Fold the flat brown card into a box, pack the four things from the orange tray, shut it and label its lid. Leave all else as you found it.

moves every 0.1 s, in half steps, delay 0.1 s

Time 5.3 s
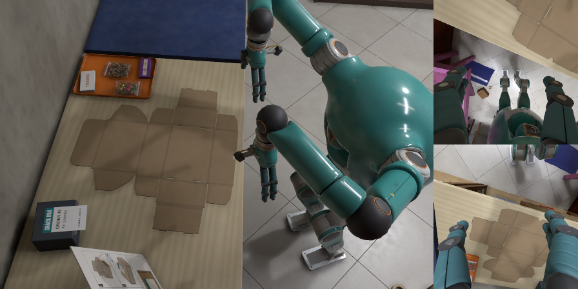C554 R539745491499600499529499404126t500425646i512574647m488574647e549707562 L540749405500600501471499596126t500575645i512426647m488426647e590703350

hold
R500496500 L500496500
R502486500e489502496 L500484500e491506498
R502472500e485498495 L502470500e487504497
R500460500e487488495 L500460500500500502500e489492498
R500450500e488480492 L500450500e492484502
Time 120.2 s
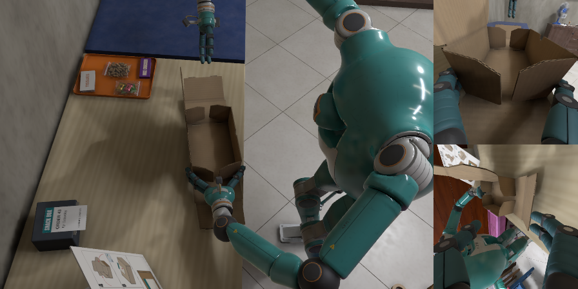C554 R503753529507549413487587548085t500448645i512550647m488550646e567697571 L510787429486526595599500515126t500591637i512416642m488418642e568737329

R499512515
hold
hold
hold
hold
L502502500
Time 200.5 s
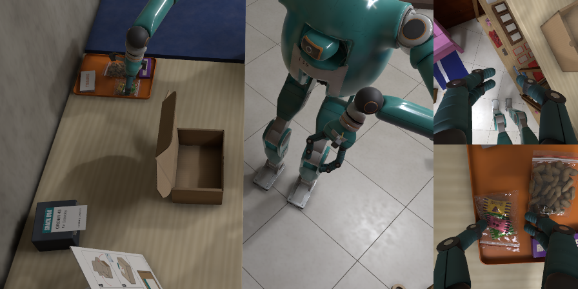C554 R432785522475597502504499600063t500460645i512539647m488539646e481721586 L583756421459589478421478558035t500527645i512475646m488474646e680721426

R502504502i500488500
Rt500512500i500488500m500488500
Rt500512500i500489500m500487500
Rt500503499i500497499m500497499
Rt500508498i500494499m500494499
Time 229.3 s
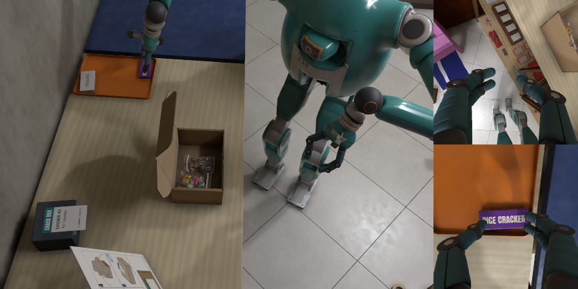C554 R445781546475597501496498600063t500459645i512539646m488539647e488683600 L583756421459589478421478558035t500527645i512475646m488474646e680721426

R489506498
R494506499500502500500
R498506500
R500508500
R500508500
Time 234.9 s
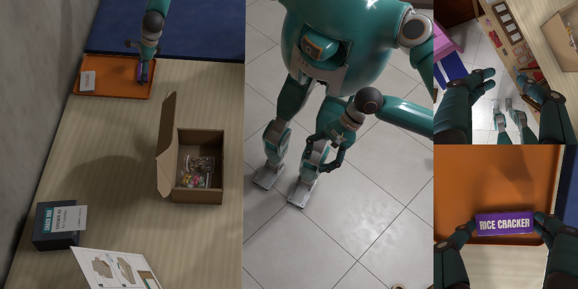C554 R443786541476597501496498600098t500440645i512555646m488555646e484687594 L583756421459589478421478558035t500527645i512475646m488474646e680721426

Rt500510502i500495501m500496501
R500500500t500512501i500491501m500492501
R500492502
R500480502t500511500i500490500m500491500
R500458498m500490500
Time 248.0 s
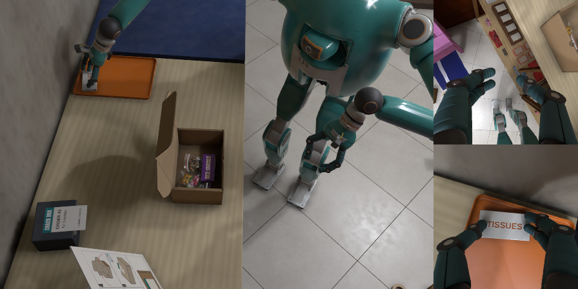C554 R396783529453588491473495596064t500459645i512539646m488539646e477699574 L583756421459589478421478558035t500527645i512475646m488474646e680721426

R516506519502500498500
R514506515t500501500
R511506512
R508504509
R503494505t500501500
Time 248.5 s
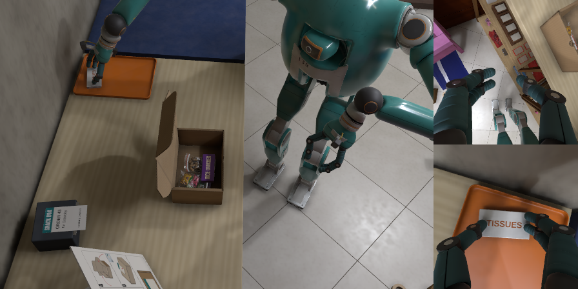C554 R399783533454588491473495596063t500459645i512539646m488539646e478697578 L583756421459589478421478558035t500527645i512475646m488474646e680721426

R501480504
R498458500
R500446500
R500462498
R500488500
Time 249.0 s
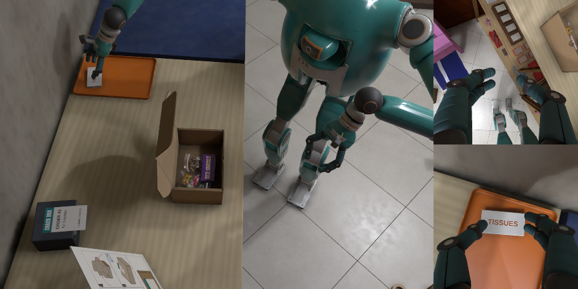C554 R399774533454588492473495596063t500459645i512539646m488539646e479692581 L583756421459589478421478558035t500527645i512475646m488474646e680721426

hold
hold
R498498498t500496500i500504500m500504500
R495496497498502500500t500487500i500513500m500513500
R495494495498504498500t500480500i500520500m500520500
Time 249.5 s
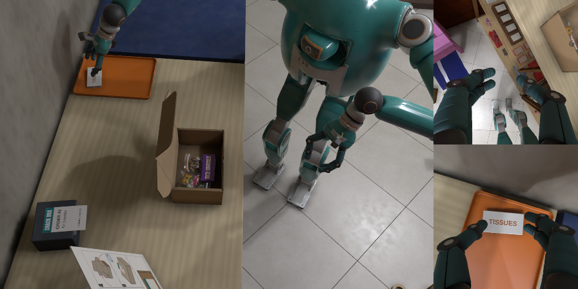C554 R399773533454588492473495596067t500457645i512542647m488541647e479693581 L583756421459589478421478558035t500527645i512475646m488474646e680721426

R495494497498504498500t500478500i500522500m500522500
R495496497i500516500m500516500
Rt500492500
R500500500
Rt500499500
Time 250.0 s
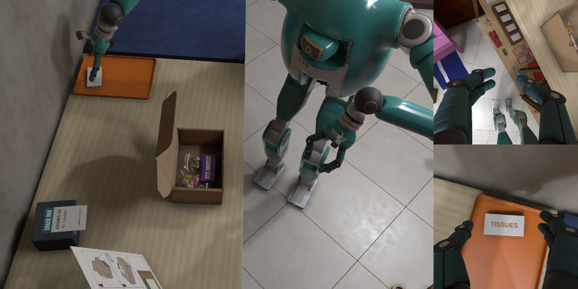C554 R398772532454588491475496597117t500433646i512567647m488567647e479693580 L583756421459589478421478558035t500527645i512475646m488474646e680721426

hold
R500504500
R500526500
R500550500
R502562500
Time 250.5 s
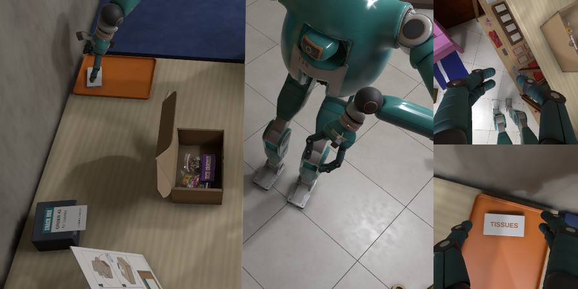C554 R398776533454588492475496597118t500432646i512567647m488567647e478695578 L583756421459589478421478558035t500527645i512475646m488474646e680721426

R500560500
R500544500
R500526500
R502516502
hold
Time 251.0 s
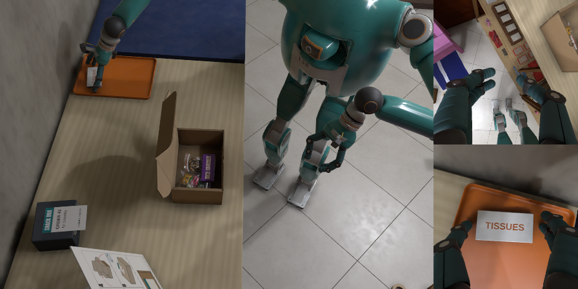C554 R398786532454588490475498597119t500431645i512567647m488567647e478700576 L584756421459589478422478558035t500527645i512475646m488474646e680721426

hold
Rm500499500
Rt500506500i500496500m500496500
R502508500m500495500
R502504502i500496499m500494500
Rt500505501i500496500m500494501
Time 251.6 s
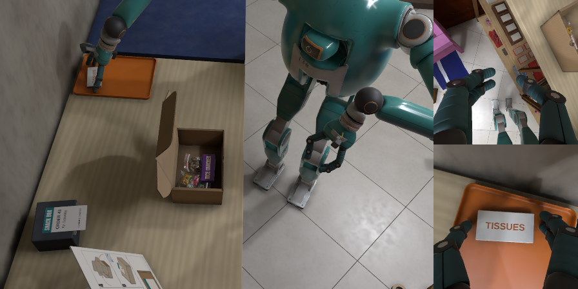C554 R398786532454588490475498597114t500433645i512563647m488565646e478699576 L583756421459589478421478558035t500527645i512475646m488474646e680721426

Rt500505501i500495500m500494501
R498504502i500495500m500494500
Rt500500501i500495500
Ri500495500m500495500
R500504502i500495500m500494500
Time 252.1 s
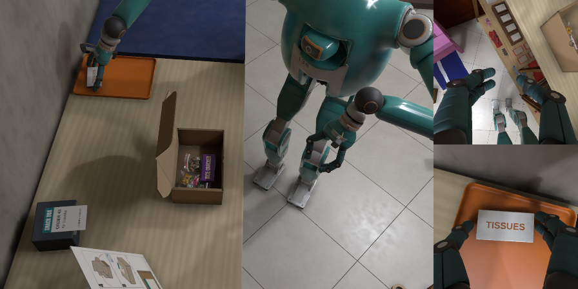C554 R398786532454588491475497597106t500434645i512556647m488558646e478699576 L583756421459589478421478558035t500527645i512475646m488474646e680721426

Ri500495500m500494500
Ri500495500m500494500
R500496500i500495500m500494500
R500482500i500495500m500493501
R498458498i500495500m500494501
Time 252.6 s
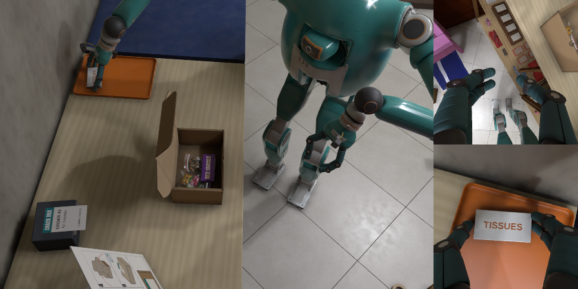C554 R398785533454589491475497597099t500434646i512549647m488551646e478698577 L583756421459589478421478558035t500527645i512475646m488474646e680721426

R500436498i500495500m500494500
R500416500i500495500m500495500
R500410500i500495500m500495500
R500440500i500495500m500495500
Ri500495500m500495500
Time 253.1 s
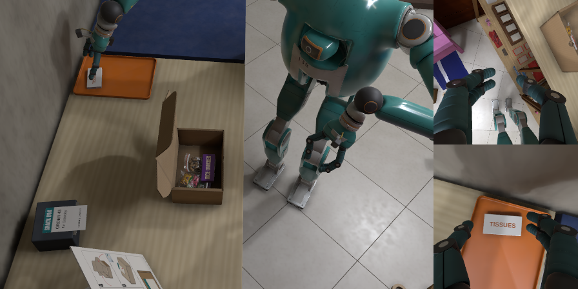C554 R398766532454588491475496597091t500434646i512542646m488543647e480691582 L583756421459589478421478558035t500527645i512475646m488474646e680721426

Ri500495500m500495500
Ri500495500m500495500
Ri500495500m500495500
R500500500i500495500m500495500
Ri500495500m500495500
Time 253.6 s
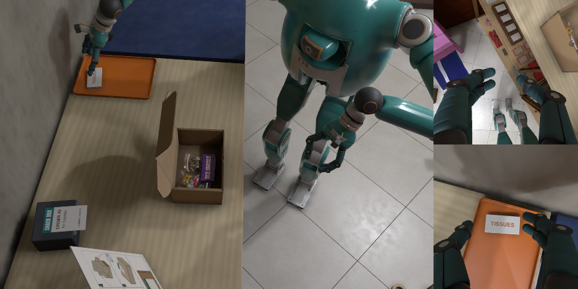C554 R398765533454588491475496597084t500434646i512535647m488536647e480691582 L583756421459589478421478558035t500527645i512475646m488474646e680721426

Ri500495500m500495500
Ri500495500m500495500
Ri500495500m500495500
Ri500495500m500495500
Ri500495500m500495500
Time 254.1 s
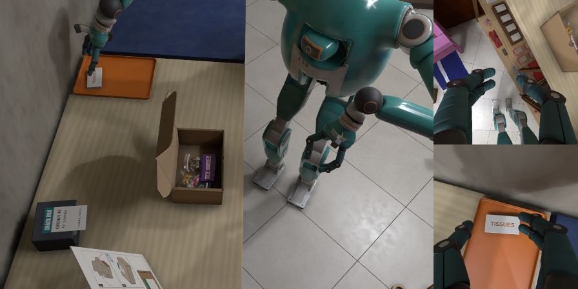C554 R398765533454588491475496597077t500434646i512528647m488528647e480691582 L583756421459589478421478558035t500527645i512475646m488474646e680721426

Ri500495500m500495500
Ri500495500m500495500
Ri500495500m500495500
Ri500495500m500495500
Ri500495500m500495500
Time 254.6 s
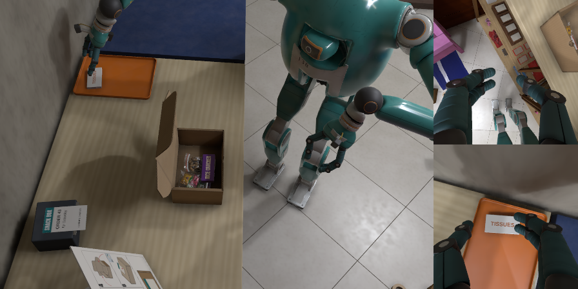C554 R398765533454588491475496597070t500434646i512520647m488521647e480691582 L583756421459589478421478558035t500527645i512475646m488474646e680721426

Ri500495500m500495500
Ri500495500m500495500
Ri500495500m500495500
Ri500495500m500495500
Ri500495500m500495500
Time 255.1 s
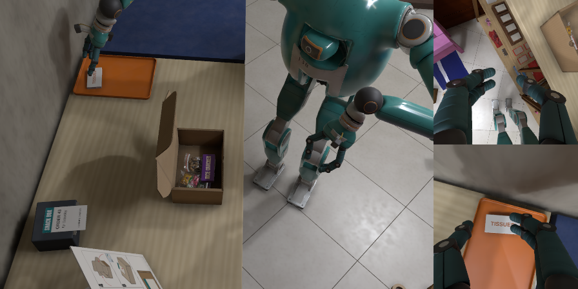C554 R398765533454588491475496597062t500434646i512513647m488514647e480691582 L583756421459589478421478558035t500527645i512475646m488474646e680721426

Ri500495500m500495500
Ri500495500m500495500
Ri500495500m500494500
Rt500510500i500499499m500499499
Rt500517500i500497498m500497498
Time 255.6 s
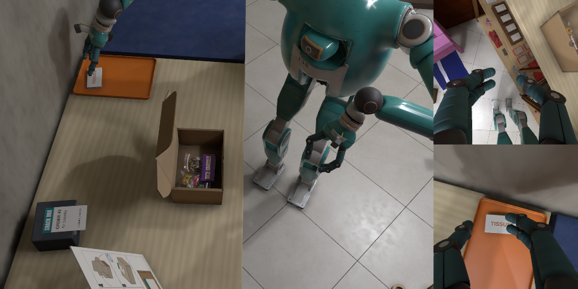C554 R398765533454588491475496597055t500434646i512506647m488506647e480691582 L583756421459589478421478558035t500527645i512475646m488474646e680721426

Rt500513500i500498500m500498500
Rt500511500
Rt500508500
hold
Rt500505500
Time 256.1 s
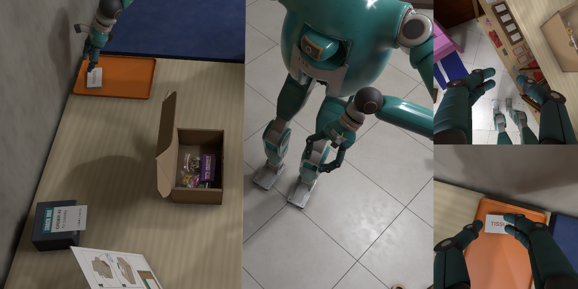C554 R398765533454588491475496597033t500454646i512504647m488505647e480691582 L583756421459589478421478558035t500527645i512475646m488474646e680721426

Rt500505500
Rt500505500
Rt500505500
Rt500505500
Rt500505500
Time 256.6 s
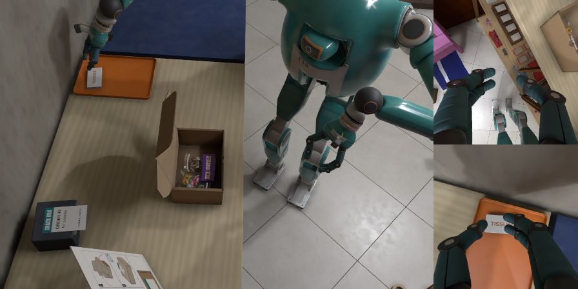C554 R398765533454588491475496597026t500461646i512504647m488504647e480691582 L583756421459589478421478558035t500527645i512475646m488474646e680721426

Rt500505500
Rt500505500
Rt500506500
Rt500506500
Rt500506500
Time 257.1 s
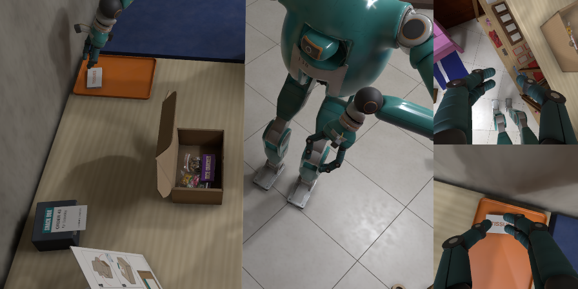C554 R398765533454588491475496597018t500469646i512504647m488504647e480691582 L583756421459589478421478558035t500527645i512475646m488474646e680721426

Rt500506500
Rt500506500
Rt500506500
Rt500506500
Rt500506500
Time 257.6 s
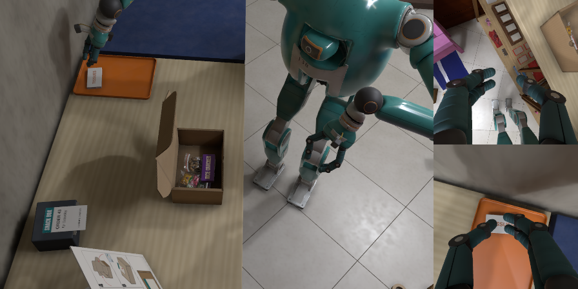C554 R398765533454588491475496597009t500478646i512504647m488504647e480691582 L583756421459589478421478558035t500527645i512475646m488474646e680721426

Rt500506500
Rt500506500
R500508498t500499500i500513500m500513500
R499524494t500489500i500521500m500521500e497504486
R500538492t500480499i500526500m500526500
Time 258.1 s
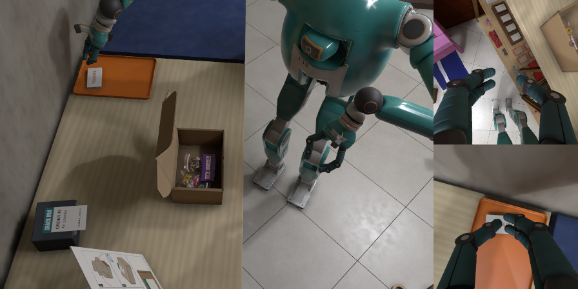C554 R398767532454588492475496597009t500483646i512510647m488510647e479691581 L583756421459589478421478558035t500527645i512475646m488474646e680721426

R501538494t500476499i500527500m500527500
R500532500t500474500i500529500m500528500
R500516500t500473500i500529500m500529500
R500504500t500476500i500526500m500526500
hold
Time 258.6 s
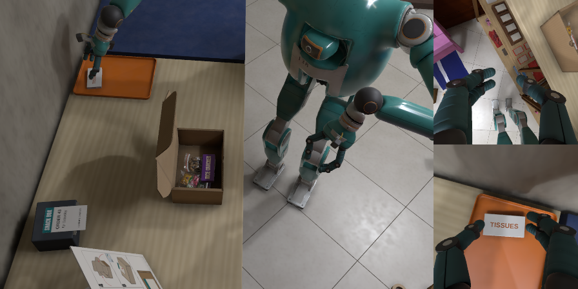C554 R398774531454588492475496597090t500446646i512553647m488553648e479694578 L583756421459589478421478558035t500527645i512475646m488474646e680721427

Rt500491499i500508499m500508499
hold
Rt500498500
Rt500501500
Rt500501500
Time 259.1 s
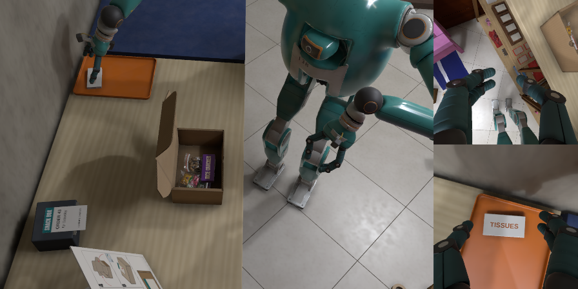C554 R398774531454588492475496597114t500434646i512564647m488565647e479694578 L583756421459589478421478558035t500527645i512475646m488474646e680721427

R500506500
R502526500500502500500
R502542502500504500500
R502548502
R500542500
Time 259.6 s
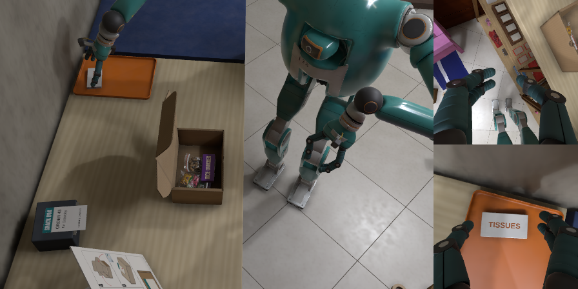C554 R398781531454588492477496597113t500435645i512564647m488565647e478697576 L583756421459589478421478558035t500527645i512475646m488474646e680721427

R500532500
R500520500
hold
hold
hold
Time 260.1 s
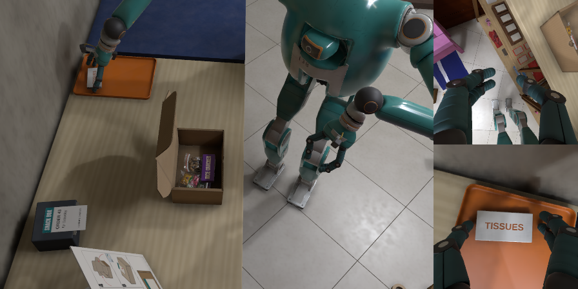C554 R398786531454588492477497597113t500434645i512564647m488565647e478699575 L583756421459589478421478558035t500527645i512475646m488474646e680721427

R500502500500500500500t500505500i500495500m500495500
R500502500498500500500
Ri500495500m500495500
R500500502t500503500i500495500m500495500
Rt500503500i500495500m500495500
Rt500503500i500495500m500495500
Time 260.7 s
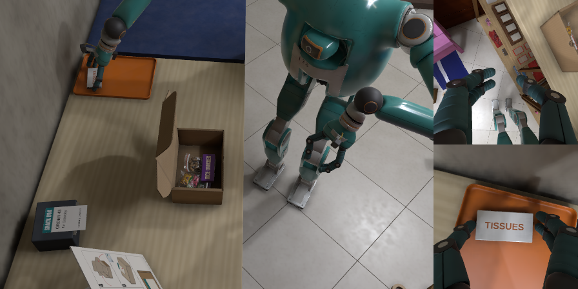C554 R398786532454588491477498597101t500439645i512557647m488558646e478699576 L583756421459589478421478558035t500527645i512475646m488474646e680721427

Rt500504500i500495500m500495500
Rt500504500i500495500m500494500
Rt500499500i500495500m500499500
Ri500495500
Ri500495500
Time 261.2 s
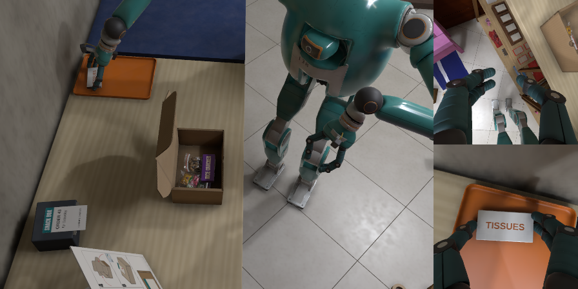C554 R398786532454588491477498597095t500440645i512549646m488556646e478699576 L583756421459589478421478558035t500527645i512475646m488474646e680721427

Ri500495500
Ri500499500
Rt500508501i500497500m500496501
R500498500t500512501i500494500m500493501
R500490500t500514501i500491500m500490501
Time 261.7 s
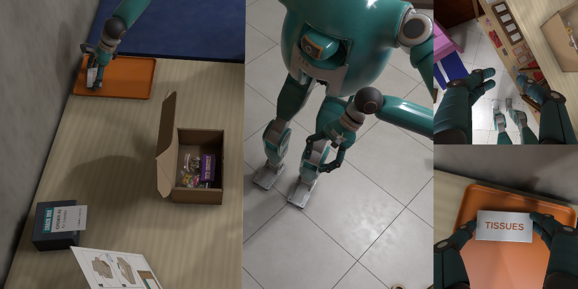C554 R398786532454588491477498597092t500442645i512548646m488555647e478699576 L583756421459589478421478558035t500527645i512475646m488474646e680721427

R500480500i500490500
R500458500i500489500
R500438500
R498416498500500498500
R498410498
